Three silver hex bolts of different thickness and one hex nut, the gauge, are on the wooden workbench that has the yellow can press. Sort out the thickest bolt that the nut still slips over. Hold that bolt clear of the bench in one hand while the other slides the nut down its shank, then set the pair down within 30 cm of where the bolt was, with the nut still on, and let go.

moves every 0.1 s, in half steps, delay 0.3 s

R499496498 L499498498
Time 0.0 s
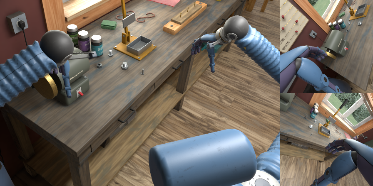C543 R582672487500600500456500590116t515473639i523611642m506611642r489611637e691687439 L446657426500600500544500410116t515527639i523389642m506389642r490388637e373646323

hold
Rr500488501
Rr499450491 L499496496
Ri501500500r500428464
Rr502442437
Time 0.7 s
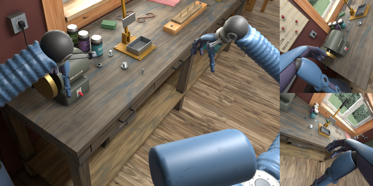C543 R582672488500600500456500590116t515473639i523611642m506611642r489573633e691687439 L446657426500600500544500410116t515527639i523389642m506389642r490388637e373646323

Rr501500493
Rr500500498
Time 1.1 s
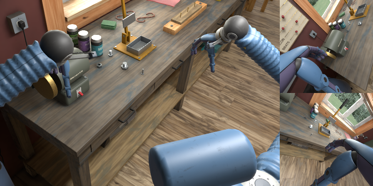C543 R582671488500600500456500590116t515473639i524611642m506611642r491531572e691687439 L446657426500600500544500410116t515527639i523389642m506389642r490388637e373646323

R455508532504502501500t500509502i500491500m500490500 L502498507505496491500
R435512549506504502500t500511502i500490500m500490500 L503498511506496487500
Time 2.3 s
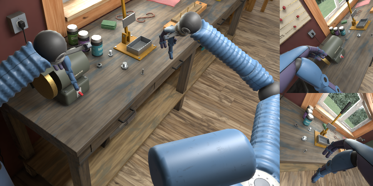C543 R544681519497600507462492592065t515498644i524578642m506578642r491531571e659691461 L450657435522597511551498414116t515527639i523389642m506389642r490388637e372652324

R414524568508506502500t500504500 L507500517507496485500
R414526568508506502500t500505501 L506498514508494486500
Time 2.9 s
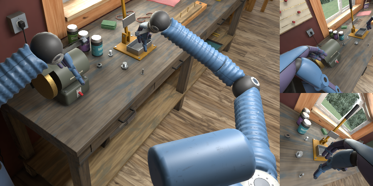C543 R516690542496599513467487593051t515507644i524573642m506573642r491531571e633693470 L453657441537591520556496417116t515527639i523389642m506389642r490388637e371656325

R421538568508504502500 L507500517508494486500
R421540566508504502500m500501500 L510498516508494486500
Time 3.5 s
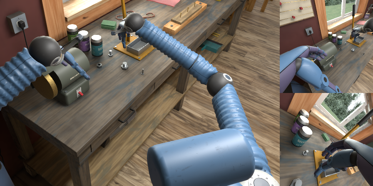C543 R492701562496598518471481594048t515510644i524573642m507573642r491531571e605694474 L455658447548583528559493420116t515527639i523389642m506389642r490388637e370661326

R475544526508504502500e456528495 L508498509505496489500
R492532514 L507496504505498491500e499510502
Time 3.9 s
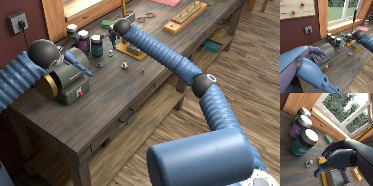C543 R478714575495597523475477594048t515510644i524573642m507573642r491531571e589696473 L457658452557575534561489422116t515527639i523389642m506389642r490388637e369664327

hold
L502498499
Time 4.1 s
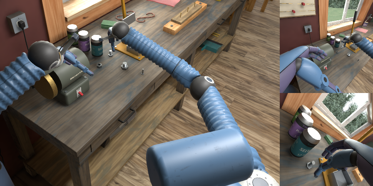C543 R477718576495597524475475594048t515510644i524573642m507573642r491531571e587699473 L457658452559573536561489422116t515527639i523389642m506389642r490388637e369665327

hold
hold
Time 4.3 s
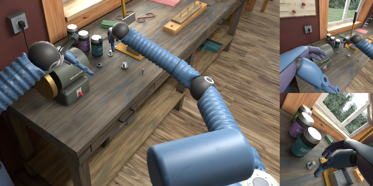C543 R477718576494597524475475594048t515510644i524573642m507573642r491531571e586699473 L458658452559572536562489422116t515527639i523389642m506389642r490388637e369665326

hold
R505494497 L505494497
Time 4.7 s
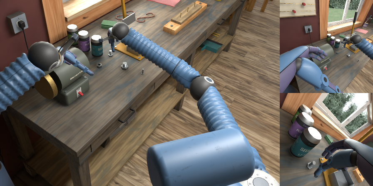C543 R477718576494597524475475594048t515510644i524573642m507573642r491531571e586699473 L457658452559572536562489422116t515527639i523389642m506389642r490388637e369665326

hold
hold
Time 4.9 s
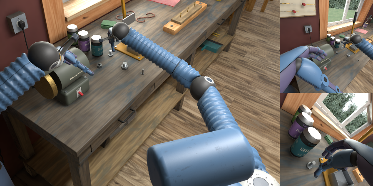C543 R477718576494597524475475594048t515510644i524573642m507573642r491531571e587699473 L457658452559572536562489422116t515527639i523389642m506389642r490388637e369665326

hold
Lr500503500
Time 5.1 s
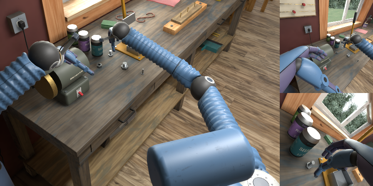C543 R477718576494597524476475594048t515510644i524573642m507573642r491531571e587699473 L458658452559572536562489422116t515527639i523389642m506389642r490388637e369665326

Lr499524498
Lr500565479
Li501500500r501571449
Lr502547443
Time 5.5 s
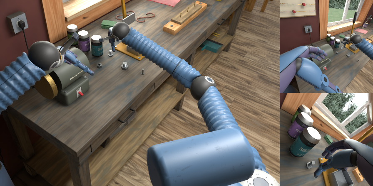C543 R477718576494597524476475594048t515510644i524573642m507573642r491531571e587699473 L458658452559572536562489422116t515527639i523389642m506389642r490389637e369665326

Lr502514464
Lr501502487
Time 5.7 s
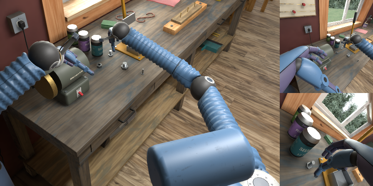C543 R477718576494597524476475594048t515510644i524573642m507573642r491531571e587699473 L458658452559572536562489422116t515527639i523389642m506389642r489424633e369665326

Lr501500493
R502500499t500502500i500498500m500498500 Lt500498501i500502500m500502500r500499494
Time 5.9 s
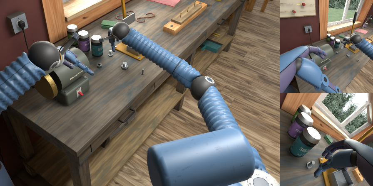C543 R477718576494597524476475594048t515510644i524573642m507573642r491531571e587699473 L458658452559572536562489422116t515527639i524389642m506389642r490468588e369665326

R496514505499502502500t500505500i500495500m500495500 Lt500495502i500506500m500506500
R490532512t500509500i500492500m500492500 Lt500492502i500508500m500509500
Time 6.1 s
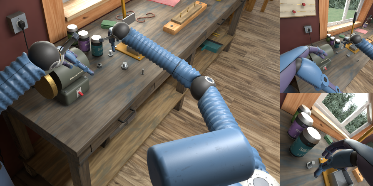C543 R477718576494597524476475594048t515510644i524573642m507573642r491531571e587699473 L458658452559572536562489422116t515527639i524389642m506389642r491470576e369665326

R486544512t500510500i500490500m500490500 Lt500490502i500510500m500510500
R490544512t500510500i500489500m500489500 Lt500490501i500510500m500510500
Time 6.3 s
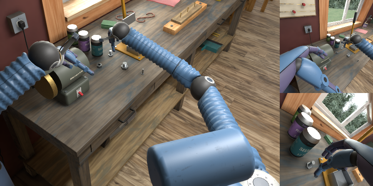C543 R477718576494597524476475594047t515510644i524572642m507572642r491531571e587699473 L458658452559572536562489422116t515527639i524390642m506390642r492469572e369665326

R494536506t500510500i500489500m500489500 Lt500493502i500510500m500510500
R498524501t500501500i500499500m499500500 Lt500490500i500510500m500510500
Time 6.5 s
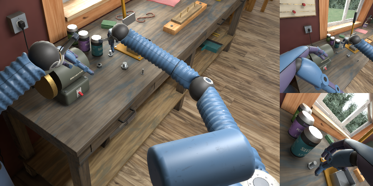C543 R476721578494597524476475594037t515516644i524567642m507567642r491531571e585700472 L458658452559572536562489422112t515522641i524395642m506395642r491469570e369665326

R502514501t500509500i499497499m499497499r500500498 Li500510500m500510500
R504506499t501520499i498492497m499492497r500500496 Lt500494499i500511500m500511500
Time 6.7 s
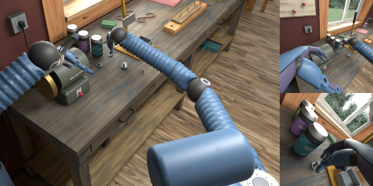C543 R474727579494597524476476594023t515523644i524560642m507560642r491531571e583702472 L458658452559572536562489422098t515515642i524402642m506402642r491469570e369665326

Rt502531496i498486495m500486494 Lt499495501i500511500m500511500
R502498499r500501496 Lt500493498i500505500m500505500
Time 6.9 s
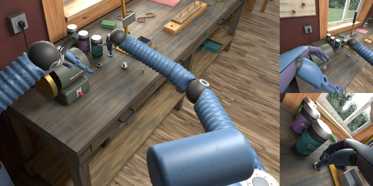C543 R474730579494597524477475594014t515527644i524556642m506556642r491531571e582703472 L458658452559572536562489422086t515510643i524409642m506409642r491469570e369665326

Rt502527495i497486494m500486493r500501496 Lt500492499i500505500m500505500
Rt502527496 Lt500494500
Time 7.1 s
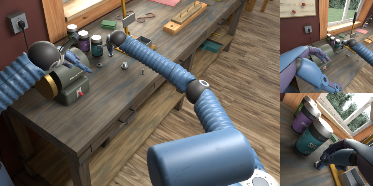C543 R474731579494597524477475594009t515531645i523555642m506555642r491532569e582704472 L458657452559572536562489422076t515507644i524416642m506416642r491469570e369665326

R502498499t502526496r500501497 Lt500495501
Rr500501497 Lt500499500
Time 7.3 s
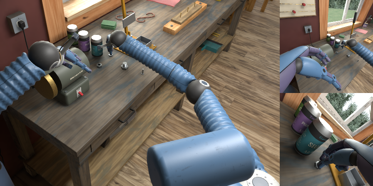C543 R474731579494597524477475594007t515533644i524555642m506555642r491532566e583704472 L458658452559572536562489422066t515503643i524422642m506421642r491469570e369665326

Lt500493501i499504499m500504499r500500499
Rr500501497 Lt500498500i499500500m501500500r501500500
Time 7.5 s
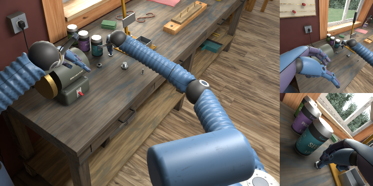C543 R474731579494597524477475594007t515533644i523555642m507555642r491533564e582704472 L458658452559572536562489422059t515498643i524424642m506424642r491469570e369665326

Lt500499500i500499500r500500501
R503488497 L506496502501498496500t500501500r500500501
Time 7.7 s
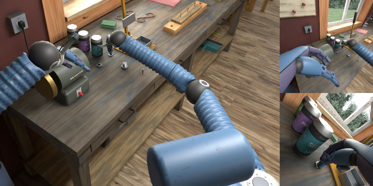C543 R474731579494597524477475594007t515533644i523555642m507555642r491533562e582704472 L458658452559572536562489422057t515496643i524424642m506424642r491469570e369665326

R505470491r500502499 L506498506504496493500m500499500
R508444480499498504500e508492502 L510500514506496487500
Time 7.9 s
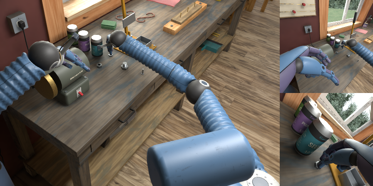C543 R474731579494597524477475594007t515533644i523555642m507555642r491534560e582704472 L458658452559572536562489422051t515492644i523426642m506426642r491469570e369665326

R515420465495494511500e525492506 L513500521510494480500
R521410452490488518500 L515502526511492476500
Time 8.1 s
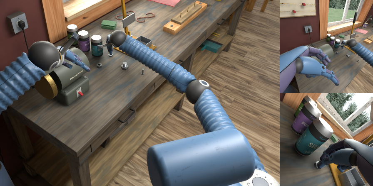C543 R474731579494597524477475594007t515533644i523555642m507555642r491534559e583704472 L458658452559572537562488422053t515493644i523425642m507425642r491469571e369665326

R525404445486484525500 L517502528511492476500
R525406439483482528500 L518502529511492478500
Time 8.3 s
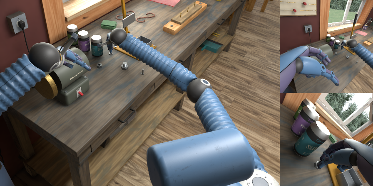C543 R474726578493597524476475594007t515533644i523555642m507555642r491536558e584702472 L459658454562568539563487423054t515493644i524425642m507424642r491469571e369666327

R524410434481482530500 L518504531511492478500
R524414430481480530500 L516504530511492476500
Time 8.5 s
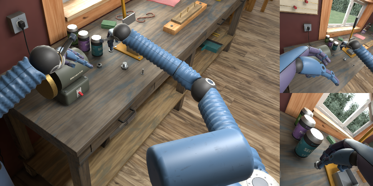C543 R476717573486597520474477594007t515533644i523555642m507555642r491536558e590702473 L460658457566561544564485424054t515493644i524425642m507424642r491469571e369669327

R524416428482480530500 L516506530510492476500
R525418426482480530500 L516504530511492476500e506530523
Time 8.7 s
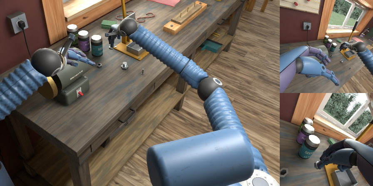C543 R477707566476596514470479593007t515533644i523555642m507555642r491536558e597701473 L462658461569554548565483426054t515493644i524425642m507424642r491469571e369672329

R523420425481480530500e533522495 L518502531511492476500
R521422423481480530500 L517502528511492476500
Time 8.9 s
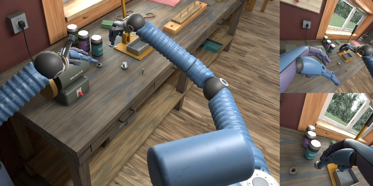C543 R479699558465594506466482592007t515533644i523555642m507555642r491536558e603701474 L463658464572546552565480427054t515493644i524425642m507424642r491469571e369676331

R520426420481482530500 L516504530511490476500
R518430420482482530500 L516506530511490476500
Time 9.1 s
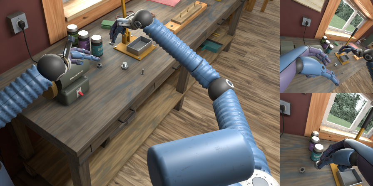C543 R481690551455589498462483591007t515533644i523555642m507555642r491536558e609702473 L465659468574538555565477428054t515493644i524425642m507424642r491469571e369678333

R517430417482480530500 L518504531511492476500
R515432415481480530500 L516504530511492476500
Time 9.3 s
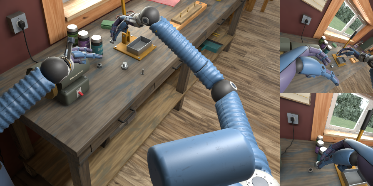C543 R483682542447584489457485589007t515533644i523554642m507555642r491536558e613704473 L467659471576529559565474429054t515493644i524425642m507424642r491469571e370681335

R512434412481480530500 L516504530511492476500
R505442407482480530500 L515504526511492476500e519550535
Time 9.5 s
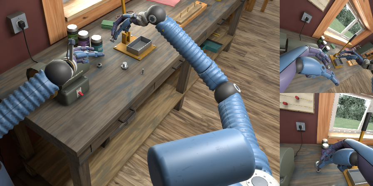C543 R484674534439577480453485587007t515533644i523554642m507555642r491536558e617706472 L469659475576520562565472430054t515493644i524425642m507424642r491469571e371686338

R501446406482480530500 L514502521511492476500e521564536
R495460413481480530500 L510502516508492480500e523572534
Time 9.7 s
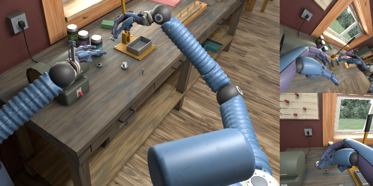C543 R485667524433569471449485585007t515533644i523554642m507555642r491536558e619709472 L470659479575511565565469430054t515493644i524425642m507424642r491469571e372691341

R488476423481480530500 L507504511507494485500e524570530
R484490443484482526500 L503498505505496491500e516546517
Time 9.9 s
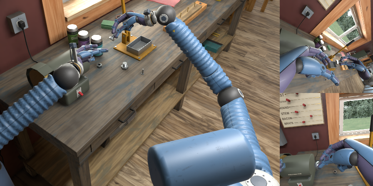C543 R486661515429559463445485582007t515533644i523554642m507555642r491536558e621712471 L472660482574502567564466431054t515493644i524425642m507424642r491469571e374696344

R484500462488488519500 L502498499
R490502478493492510500
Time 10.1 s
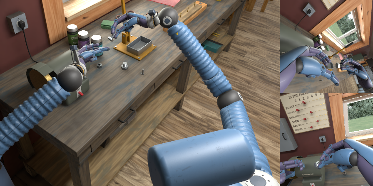C543 R486657507426552457442484580007t515533644i523554642m507555642r491536558e621717470 L473660484572496569563464432054t515493644i524425642m507424642r491469571e376703348

R495498488
Ri498487495m499485492
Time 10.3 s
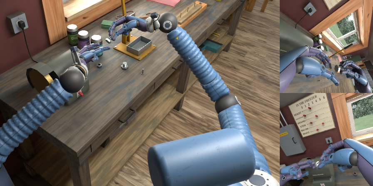C543 R484654498425539447437483576007t515533644i523554642m507555642r491536558e619722469 L473660485571491570563462432054t515493644i524425642m507424642r491469571e377708350

hold
hold
